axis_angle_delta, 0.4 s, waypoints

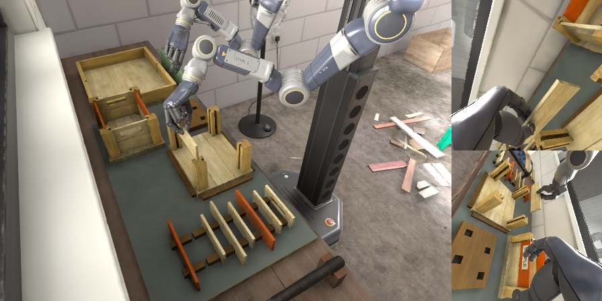R 455 -350 1027, 36 -19 -91, 46 89 0, 61, tips 15 9 124, 24 84 126, 6 84 125, -10 40 66, -22 39 60. L 576 13 1009, 4 45 -89, -100 2 -3, 3, tips 15 -36 124, 23 -54 125, 7 -54 125, -10 -42 56, -22 -42 51. Base. Camera 783 668 1550, -34 -65 -68, -88 48 -1

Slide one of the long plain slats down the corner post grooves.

right position: 0.0 0.0 0.0; gripper: 6.0; thumb: 0.0 0.0 0.0; index: 0.0 0.0 0.0; middle: 0.0 -0.1 0.0; ring: 0.0 -0.1 0.0; little: 0.0 0.0 0.0
left position: -0.9 -2.6 -0.6; rotation: 0.60 0.49 0.63 0.2; gripper: 0.0; thumb: 0.1 -1.3 -0.5; index: -0.2 0.7 -0.3; middle: -0.1 0.5 -0.2; ring: 0.0 0.0 0.1; little: 0.0 0.0 0.0
